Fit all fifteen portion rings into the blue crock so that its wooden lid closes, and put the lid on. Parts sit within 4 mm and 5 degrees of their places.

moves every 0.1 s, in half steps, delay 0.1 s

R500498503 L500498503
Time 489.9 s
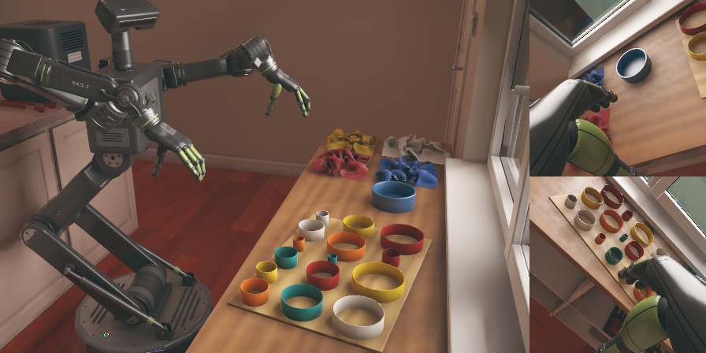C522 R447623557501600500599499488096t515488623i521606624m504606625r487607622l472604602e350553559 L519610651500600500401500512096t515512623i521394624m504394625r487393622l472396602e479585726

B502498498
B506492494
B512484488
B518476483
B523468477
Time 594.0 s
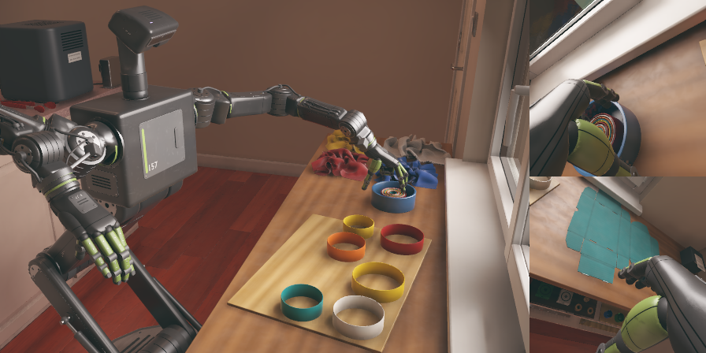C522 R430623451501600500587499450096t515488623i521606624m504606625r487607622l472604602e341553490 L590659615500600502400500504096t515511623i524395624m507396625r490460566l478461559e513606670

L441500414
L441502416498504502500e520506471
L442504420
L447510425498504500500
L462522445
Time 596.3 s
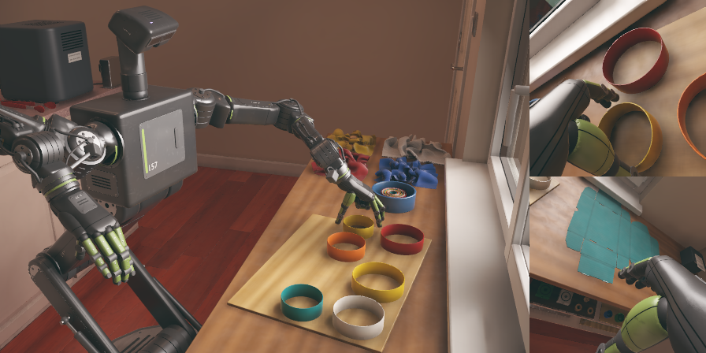C522 R430623451501600500587499450096t515488623i521606624m504606625r487607622l472604602e341553490 L568671583500600500400500509096t515511623i524395624m507396625r490460566l478461559e519614658

hold
L500498500t500492501i500507501m500506500
Lt500486501i500514501m500512500
L500500500m500512500
Lt500498500i500501500m500501500
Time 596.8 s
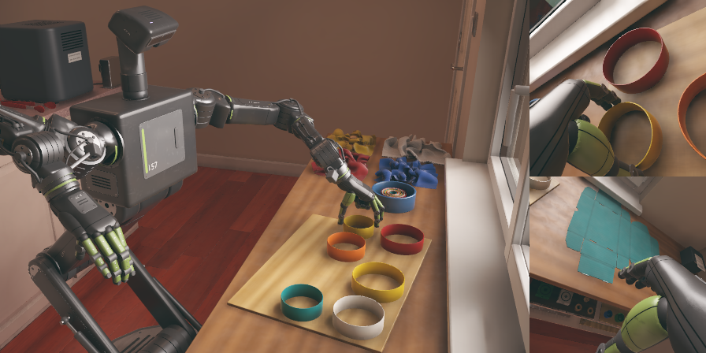C522 R430623450501600500587499450096t515488623i521606624m504606625r487607622l472604602e341553490 L568671583500600500400500509083t515502625i524405625m507404625r490460566l478461559e519614658

Lt500494502i499500501m500499501r500499498l501500499
Lt501488502i499503501m500501500r500500497l501500497
Li499505501m500504500
Lt500491501i500506501m500505500r500500497
L502496500i500507501r500500497l501500498
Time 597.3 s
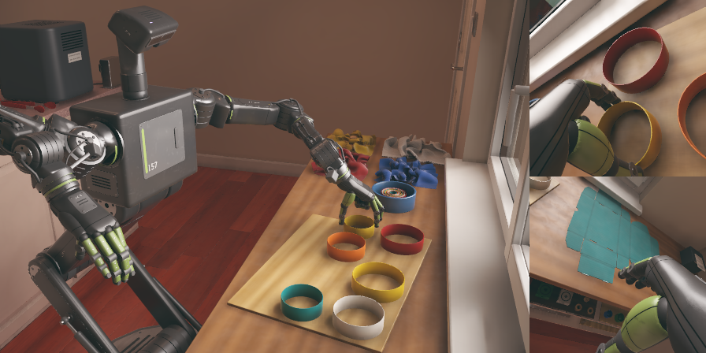C522 R430623450501600500587499450096t515488623i521606624m504606625r487607622l472604602e341553490 L568671583500600500400500509082t515500625i524403626m507403625r490460563l479461557e519614658

L502478500l501500498
L502456502t500490501r500500497l500500498
L507438515l500500498
L518430529e494468520
L538448553500498500500r500499498l500499498e486466532
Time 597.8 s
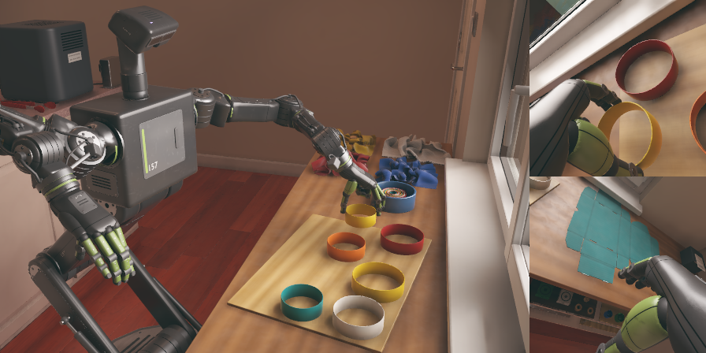C522 R430623450501600500587499450096t515488623i521606624m504606625r487607622l472604602e341553490 L570661585500600500400500509081t515501625i524404626m507404626r490460559l479461554e519611659

L555472576500496500500
L562490587
L564496589500496500500t501490501r500499499l500499499
L562500589500496500500
L562498587500496500500
